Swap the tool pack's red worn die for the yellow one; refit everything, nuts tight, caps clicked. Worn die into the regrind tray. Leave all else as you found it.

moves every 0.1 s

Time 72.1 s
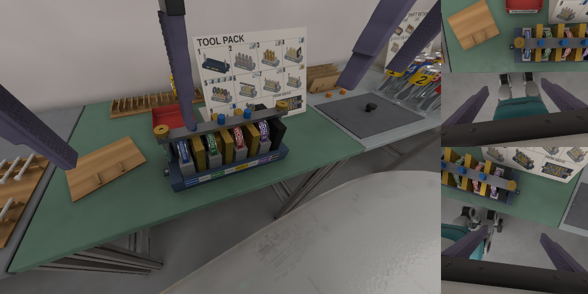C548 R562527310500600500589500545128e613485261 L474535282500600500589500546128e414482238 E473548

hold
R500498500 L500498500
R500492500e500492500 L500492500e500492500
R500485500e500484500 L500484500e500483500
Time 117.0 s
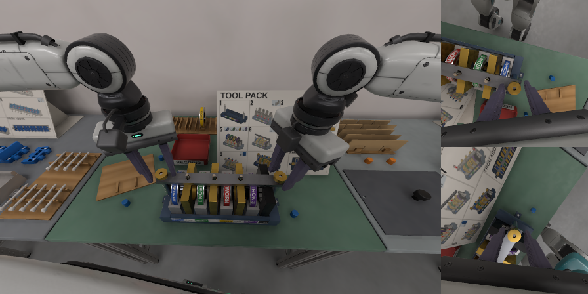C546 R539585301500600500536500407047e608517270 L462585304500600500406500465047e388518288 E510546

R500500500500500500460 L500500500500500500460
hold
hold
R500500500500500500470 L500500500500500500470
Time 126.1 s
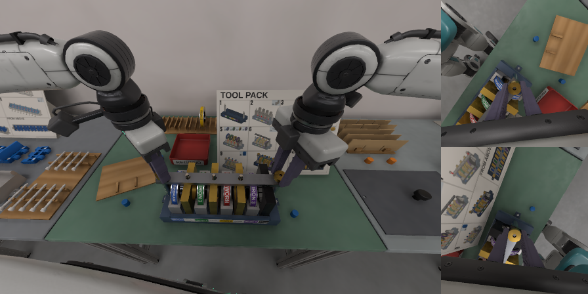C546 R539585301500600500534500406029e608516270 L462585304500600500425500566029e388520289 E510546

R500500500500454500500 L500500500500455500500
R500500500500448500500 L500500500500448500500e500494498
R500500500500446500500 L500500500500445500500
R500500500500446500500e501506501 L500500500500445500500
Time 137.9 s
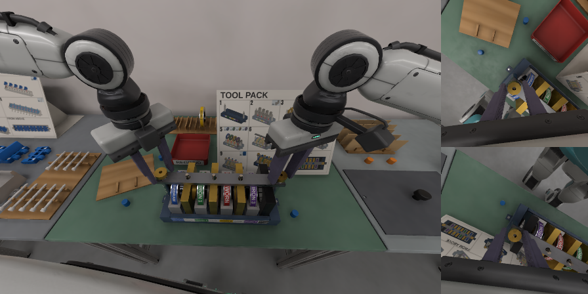C546 R539584301500600500403500477040e607533274 L462584304500600500575500567040e391504283 E510546

R500500500500555500500e502493498 L499500500500554500500
R500500500500555500500 L500500500500554500500
R500500500500554500500 L500500500500555500500e499507503
R500500500500554500500 L500500500500555500500
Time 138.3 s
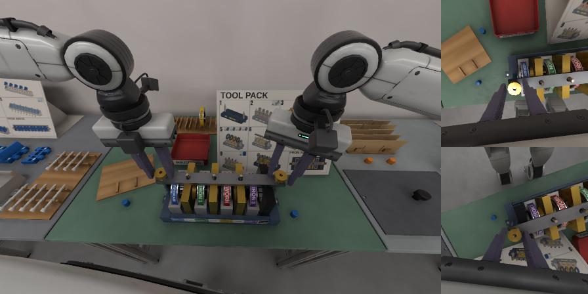C546 R539584301500600500418500557040e608530274 L462584304500600500599500489040e390508285 E510546

R500500500500554500500e501492498 L500500500500554500500
R500500500500555500500 L500500500500554500500
R500500500500555500500 L500500500500555500500e500504502
R500500500500554500500 L500500500500555500500
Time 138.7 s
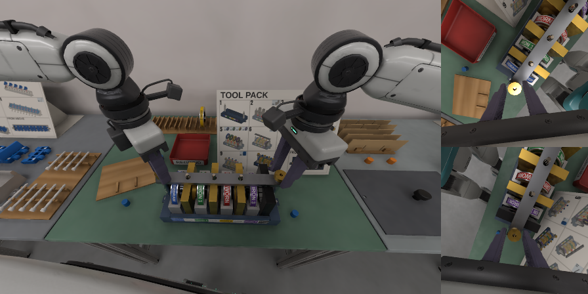C546 R539584302500600500487500599040e608527273 L462584304500600500559500419040e389511286 E510546

R500500499500554500500 L500500500500554500500
R500500500500555501500e501493498 L500500500500554500500e499506502
R500500500500555501500 L500500500501554500500
R500499500499554500500 L500500500501554500500
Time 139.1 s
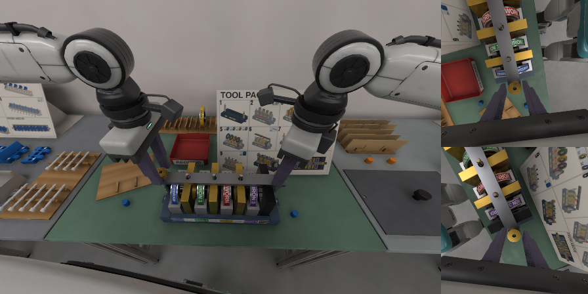C546 R539584301499600501565500576040e608525272 L462584304500600500479500402040e389514287 E510546

R500500500499554500500 L500501500500555500500e500505502
R500500500500554500500 L500500500500555500500
R500500500500555500500e501490497 L500500500500554500500
R500500500500555500500 L500500500500554500500
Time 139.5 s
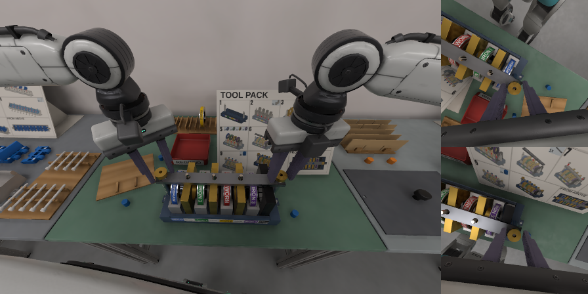C546 R539584301500600500600500503040e608522272 L462584304500600500414500450040e388517288 E510546

R500500500500554500500 L500500500500555500500e498504501
R500500500500554501500 L500500500500555500500
R500499500500554501500 L500500500500554500500
R500500500500555500500e499491497 L500500500500554499500e499505501
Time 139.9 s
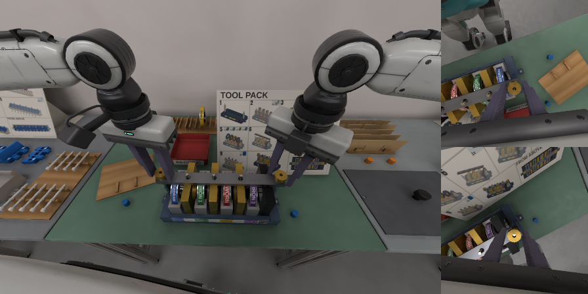C546 R539584301500600500569500428040e608519271 L462584304500600500405500530040e388519289 E510546

R499500500500549500500 L500500500500549499500
R500500499500540500500 L500500500500540500500
R500500500500526501500 L500500500500526500500
R500500500500511501500 L500500500500511500500
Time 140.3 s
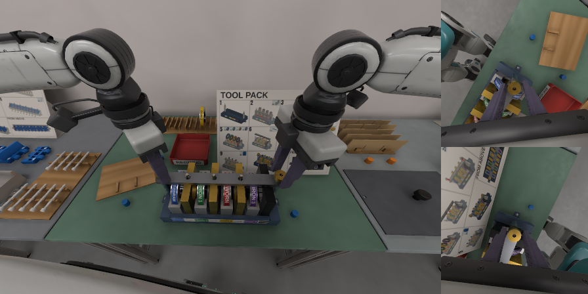C546 R539584301500600500516500401040e608516270 L462584304500600500439500579040e388521289 E510546

R500500500
hold
R500500500500500500460 L500500500500500500460
hold
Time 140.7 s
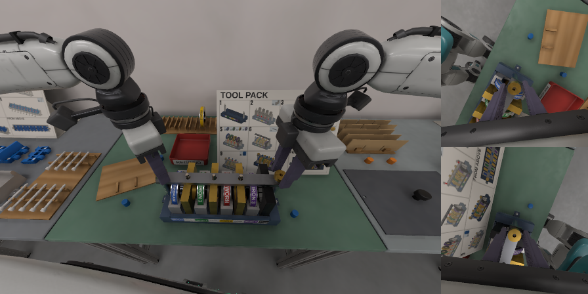C546 R539584301499600500513500401036e608516270 L462584304500600500441500581040e388521289 E510546

hold
hold
hold
hold
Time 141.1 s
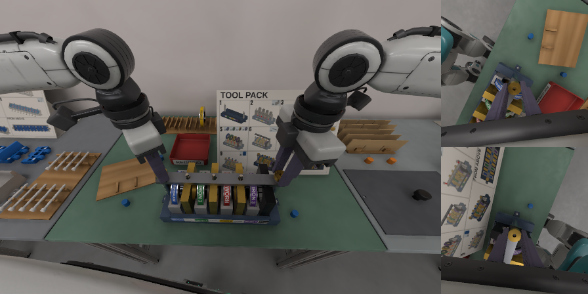C546 R539584301499600500513500401029e608516270 L462584303500600500441500581029e388521289 E510546

R500500500500492500500 L500500501500493500500
R500500500500480500500 L500500501500480500500
R500500500500466499500e500502501 L500500501500466500500e500494498
R500500500500454499500 L500500501500454500500
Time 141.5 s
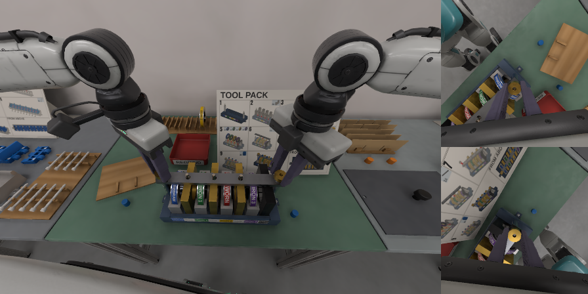C546 R539584301500600500550500414029e608517270 L462584304500600500415500553029e388520289 E510546

R500500500500448500500 L500500501500447500500
R500500500500446500500 L500500501500445500500e501493498
R500500500500445500500 L500500501500445500500
R500500500500445500500e501505501 L500500501500445500500
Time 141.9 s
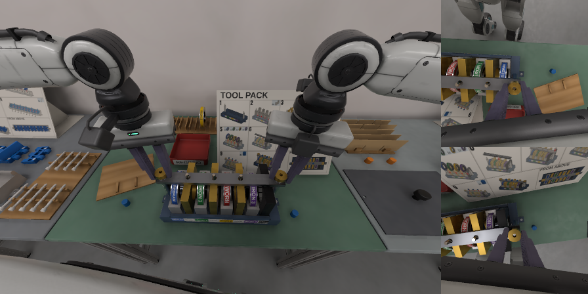C546 R539584301499600500598501479029e608521272 L462584304500600500404500473029e388518288 E510546

R500500500501446500500 L500500501500445500500
R500500500501446500500 L500500501500445500500e500492497
R500500500500445500500 L500500501500445500500
R500500500500445500500 L500500501500445500500
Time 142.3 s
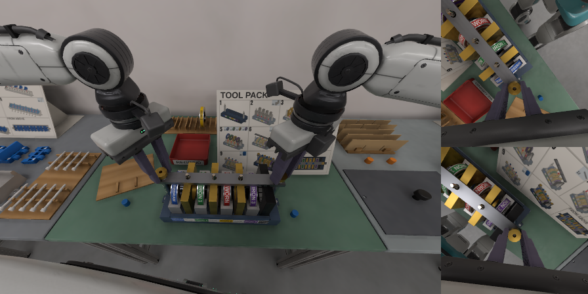C546 R539584301500600500581501558029e608524272 L462584304500600500455500411029e388515287 E510546

R500500500501446500500e500505501 L500500501500445500500e501493498
R500500500501446500500 L500500500500445500500
R500500500500445500500 L500500500499445500500
R500500500500445500500e500505501 L500500500499445500500e502492498
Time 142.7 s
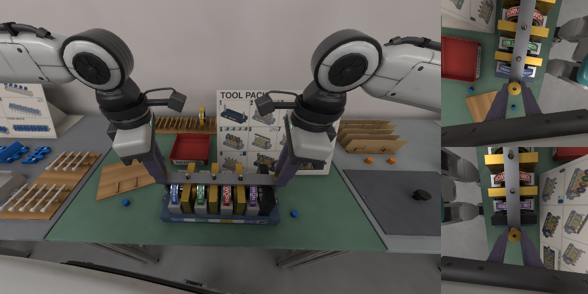C546 R539584301500600500511500599029e608527273 L462584304500600500537500407029e389513287 E510546

R500500500501446500500 L500500500500445500500
R500500500501446500500 L500500500500445500500
R500500500500445500500 L500500500499446500500e502492497
R500500500501445500500 L500500500499446500500
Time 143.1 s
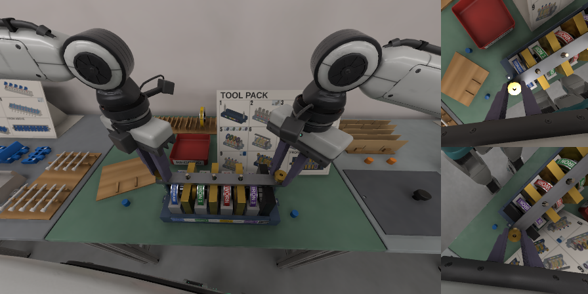C546 R539584301500600500434500575029e608529274 L462584304500600500594500465029e389509285 E510546

R500500500501446500500e501504500 L500500500500445500500
R500500500500446500500 L500500500500445500500
R500500500500445500500 L500500500500445500500e502491496
R500500500500445500500e501504500 L500500500500446500500
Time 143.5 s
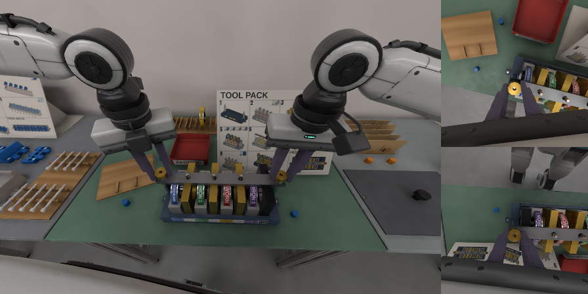C546 R539584301500600500400500502029e607532274 L462584304500600500589500546029e390505284 E510546

R500500500500445500500 L500500500500446500500
R500500500500446500500 L500500500500445500500e502491496
R500500500500451500500 L500500500500451500500
R500500500500460500500 L500500500500460500500
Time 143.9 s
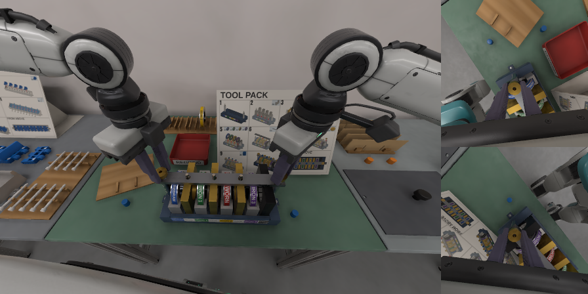C546 R539584301500600500422500437029e607534275 L462584304500600500538500592029e391502282 E510546

R500500500500473500500 L500500500500473500500
hold
R500500500500498500500 L500500500500498500500
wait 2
R500500500500500500511 L500500500500500500511
hold
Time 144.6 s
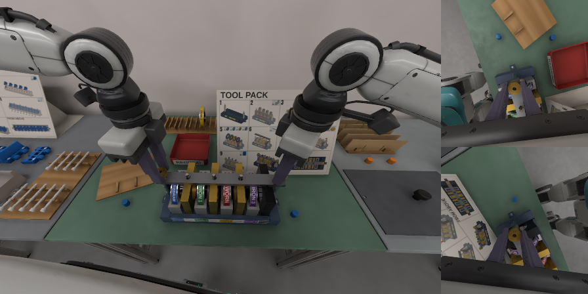C546 R539584301500600500440500420029e607535275 L462584303500600500515500599029e392501282 E510546

hold
hold
hold
hold
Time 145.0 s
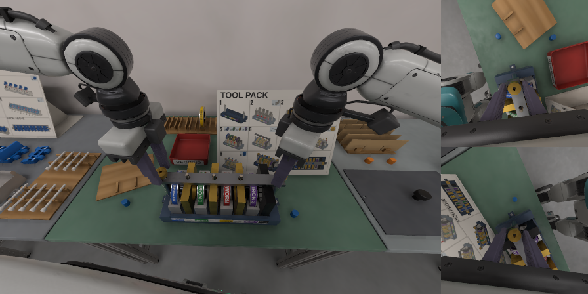C546 R539584301500600500439500420040e607534275 L462584304500600500515500599040e392501282 E510546

R500500500500507500500e502496498 L500500500500507500500e500498499
R500500500500520500500 L500500500500520500500
R500500500500534500500 L500500500500534500500
R500500501500545501500 L500500500500546500500
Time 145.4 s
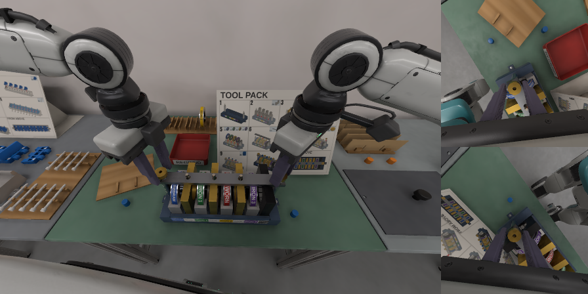C546 R539584301500600500419500441040e607533275 L462584304500600500543500590040e391502283 E510546

R500500501500552500500 L500500500500552499500e497508502
R500500500500554500500 L500500500500554500500
R500500499500555500500e502494498 L500500500500554500500
R500500499500555500500 L500500500500555500500
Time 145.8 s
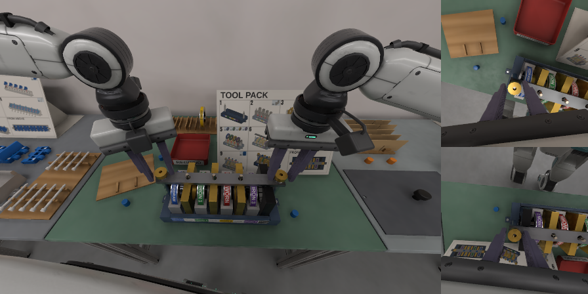C546 R539584301500600500402500519040e608531274 L462584304500600500595500531040e390506284 E510546

R500500500500554500500 L500500500500555500500
R500500500500554500500e501493498 L500500500500554500500e499506503
R500500500500555500500 L500500501500554500500
R500500500500555500500 L500500500500555500500
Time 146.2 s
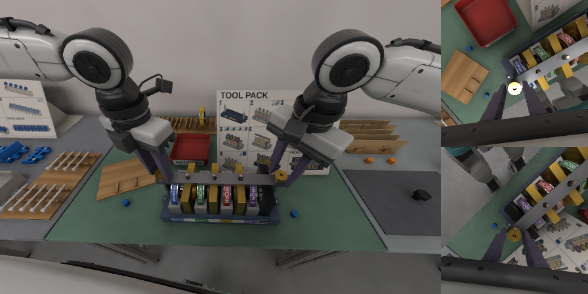C546 R539584301500600500439500579040e608529273 L462584304500600500591500459040e389510285 E510546

R500500500499554500500e501494498 L500500500500554500500e499505502
R500500500500554501500 L500500500500554500500
R500500500500555500500 L500500500500555500500
R500500500499555500500e500493499 L500500500501555500500e499506502
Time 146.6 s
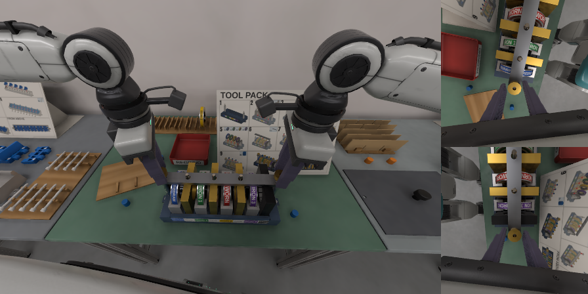C546 R539584301500600500529500596040e608527273 L462584304500600499520499402040e389513287 E510546

R500500500500554500500 L500501500501554500500
R500500500500554500500 L500500500500554500500
R500500500500554500500e500493498 L500500500500554500500e500505502
R500500500500555500500 L500500500500554500500
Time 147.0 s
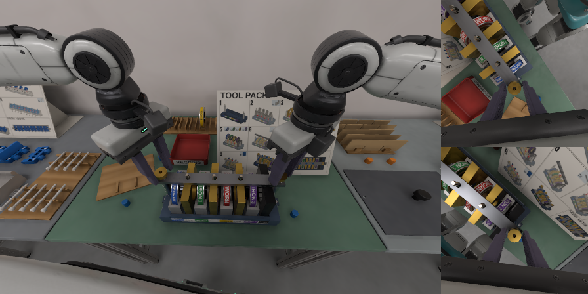C546 R539584301500600500585500552040e608523272 L462584304500600500450500413040e388516288 E510546

R500499500500555501500 L500500500500555500500
R500500500500554501500e500492497 L500500500500555500500e499505501
R500500500499554500500 L500500500500554500500
R500500500499554500500 L500500500500554500500
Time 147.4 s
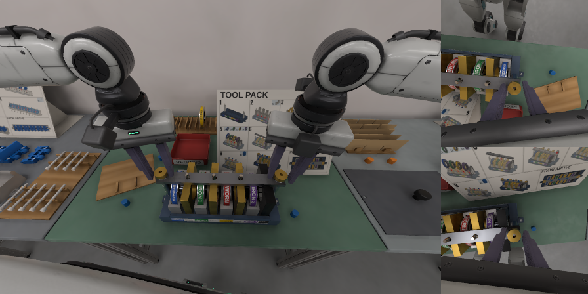C546 R539584301500600500593500462040e608520271 L462584303500600500401500489040e388518289 E510546

R500500500500555500500 L500500501500555499500e500504501
R500500500500555500500 L500500500500555499500
R500499500500549501500e499491497 L500500499500549500500
R500500500500539501500 L500501500500539500500
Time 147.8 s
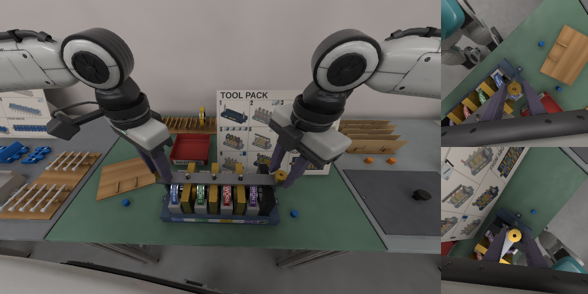C546 R539584301500600500544500410040e608517270 L462584304500600500418500558040e388520289 E510546

R500500500500526500500 L500500501500526500500
R500500500500512500500 L500500500500512500500
hold
L500500500
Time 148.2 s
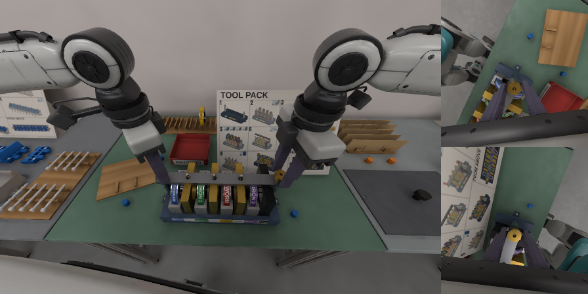C546 R539584301499600500513500401040e608515270 L462584304500600500441500581040e388521290 E510546

R500500500500499500460 L500500500500499500460
hold
hold
hold
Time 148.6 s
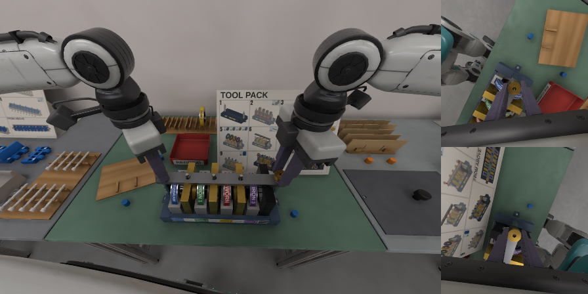C546 R539584301499600500514500401029e608516270 L462584304500600500441500580029e388521290 E510546

hold
hold
R500500500500489500500 L500500500500492500500
R500500500500470500500 L500500500500478500500e499495498
R500500500500456500500 L500500500500464500500
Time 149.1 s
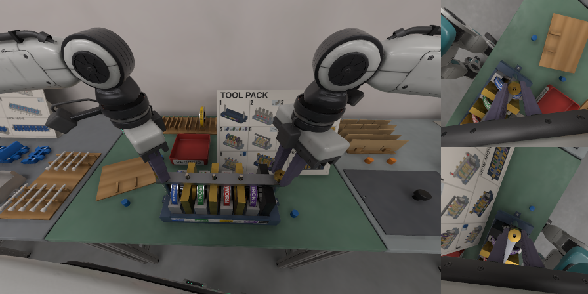C546 R539584301500600500535500406029e608517270 L462584303500600500429500570029e388521289 E510546

R500500500500449500500 L500500500500453500500
R500500500500446500500e501506501 L500500500500447500500e500494498
R500500500501446500500 L500500500500446500500
R500500500501446500500 L500500500500446500500
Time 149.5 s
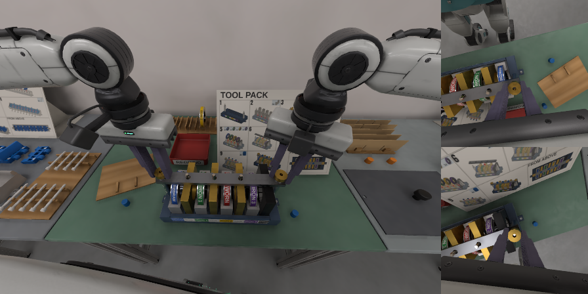C546 R539584301500600500592500460029e608520271 L462584304500600500400500501029e388518288 E510546

R500500500500445500500 L500500500500445500500e501493498
R500500500500445500500 L500500500500445500500
R500500500501445500500e501506501 L500500500500446500500
R500500500501446500500 L500500500500446500500
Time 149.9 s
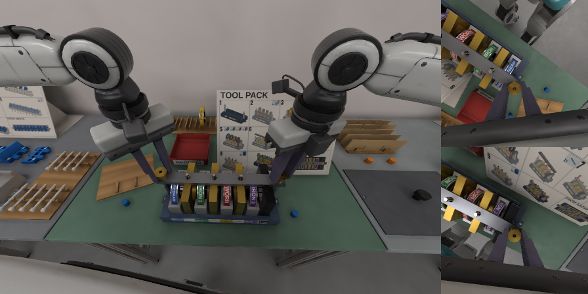C546 R539584301500600500591500541029e608523272 L462584303500600500432500426029e388516288 E510546

R500500500500446500500 L500500500499445500500e500492497
R500500500500445500500 L500500500499445500500
R500500500500445500500e502505500 L500500500500445500500
R501500500500446500500 L500500500500446500500
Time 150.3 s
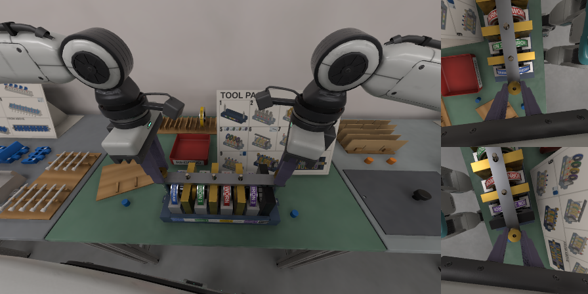C546 R539584301500600500530500595029e608526273 L462584304500600500510500400029e388513286 E510546

R501500500500446500500 L500500500499446500500e502492498
R501500500500445500500 L500500500499445500500
R501500500500445500500 L500500500500445500500
R501500500500447500500e501504500 L500500500500445500500e502492497
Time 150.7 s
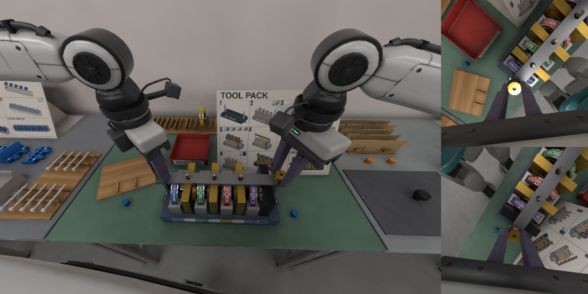C546 R539584301500600500450500586029e608530274 L462584304500600501580500440029e389510286 E510546

R500500500500450500500 L500500500499446500500
R500499500501463500500 L500500500499446500500
R500497501500483500500 L500500500500445500500e502491496
R500496500 L500500500500445500500
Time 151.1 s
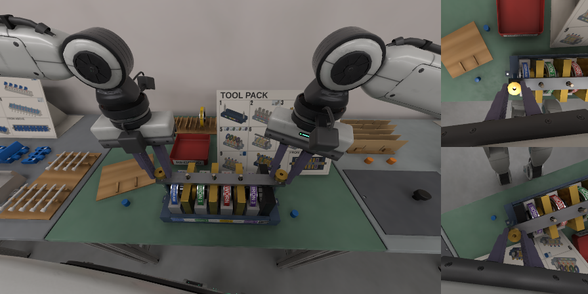C546 R539584301500600500413500549029e608530274 L462584303500600500600500509029e390506284 E510546

L500500500500446500500e502491496
L500500500500450500500
L500500500500458500500
L500499501500472500500e501493497
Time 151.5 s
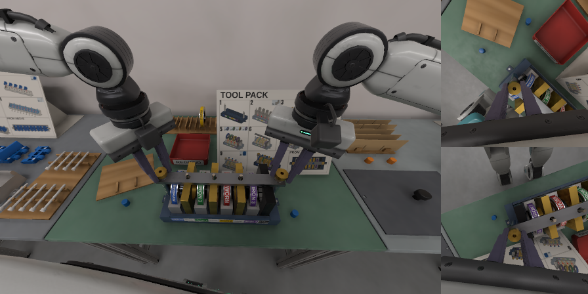C546 R539582301500600500413500549029e607530274 L462584303500600500559500581029e391503283 E510546

L500496500500487500500
L500495500
hold
hold
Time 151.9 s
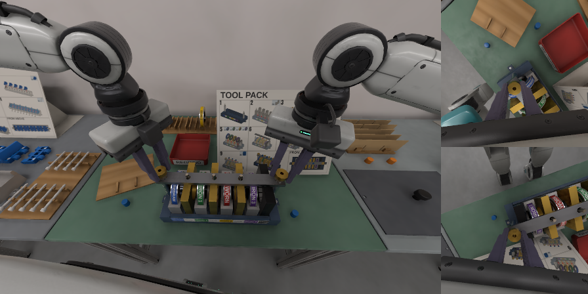C546 R539583301500600500413500549029e607530274 L462583304500600500549500587029e391501282 E510546

hold
R501491500 L500491500
R504482501 L497483500
R516480503501501500500e509486490 L485481499500502499500
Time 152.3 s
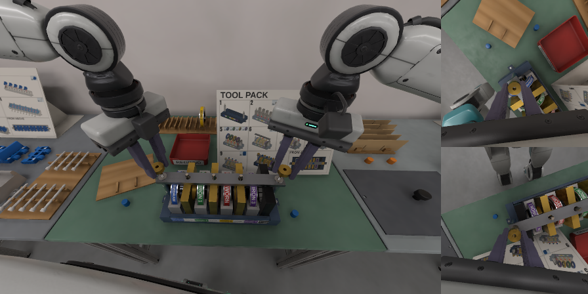C546 R541578302500600500413500549029e607528274 L460578304500600500549500587029e390501281 E510546

R530484505500503500500e519484480 L471485498500503500500
R542492507500504500500e525492474 L459495496500504500500
R548503509500505500500e526503473 L455507496500505501500
R541522508500505499500 L464525498500505501500
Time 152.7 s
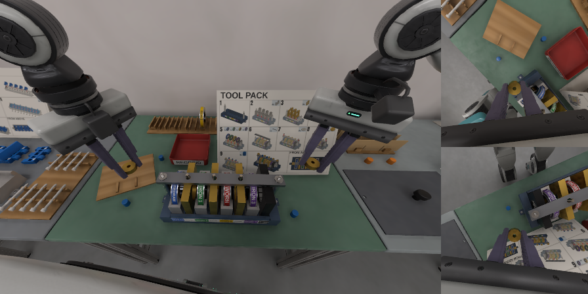C546 R559577305499600500416499555029e618526263 L443578302501600501555499583029e377511270 E510546

R528539505500505499500 L477541499499505501500e484535492
R514549503500505499500 L489550499499505501500e492532501
R504553501500505500500 L497552500500505501500e496524505
R500554500500505500500 L500553500501505500500e499520506
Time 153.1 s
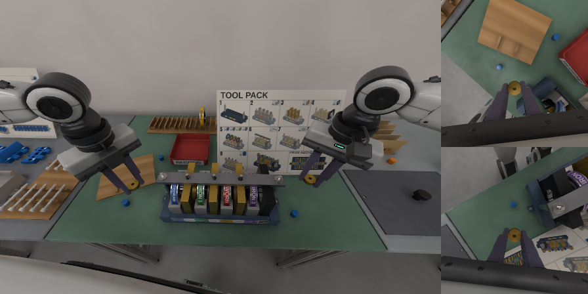C546 R564599306500600500421500561029e622535259 L439600302500600499561501579029e372524269 E510546

R499553500501504500500 L500551500501504500500e501518507
R499546500501502500500e500524499 L500544500e502515507
R500537500 L501534500e502514506
R500525500 L500523500
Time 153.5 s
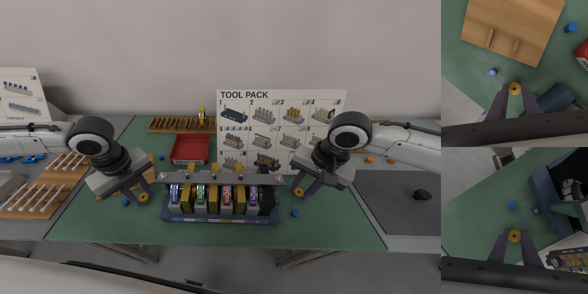C546 R564618306500600500422500563029e622544258 L439618302500600500563500577029e373531272 E510546

R500515500 L500514500
R500507500 L500507499
R500502500
hold
hold
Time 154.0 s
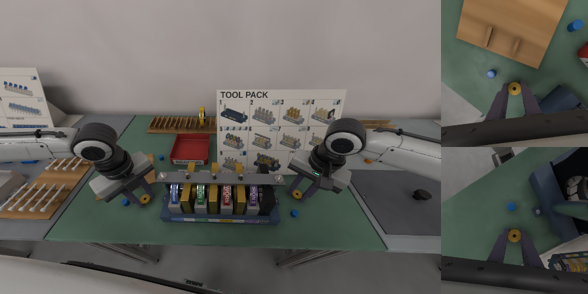C546 R564620306500600500422500563029e622546259 L439620302500600500563500577029e373532273 E510546

R500502500500500500517 L500502499499501500517
hold
hold
hold
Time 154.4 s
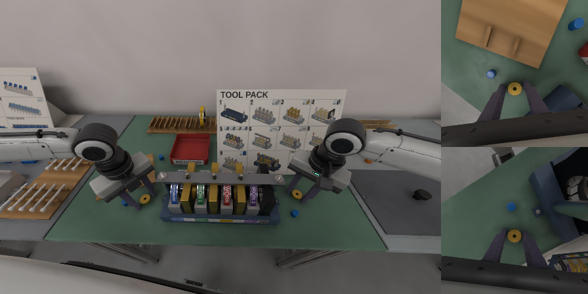C546 R564620306500600500422500563046e622546258 L439621302500600500564500577046e373532273 E510546

hold
hold
hold
R500499500
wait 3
R500492500 L500490501
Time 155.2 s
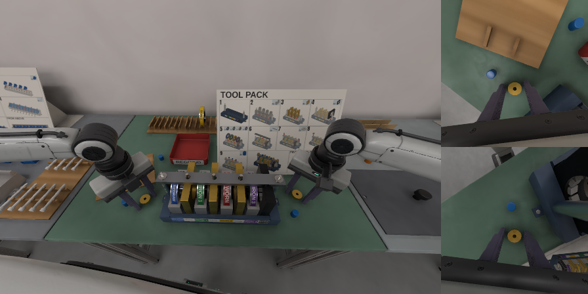C546 R564620306500600500422500563046e622546258 L439621302500600500564500577046e373532273 E510546

R500482500 L500478501
R500468500500502500500 L500464500
R500457500500505500500 L500453499
R500451500500509500500e500478502 L500447500500500500500
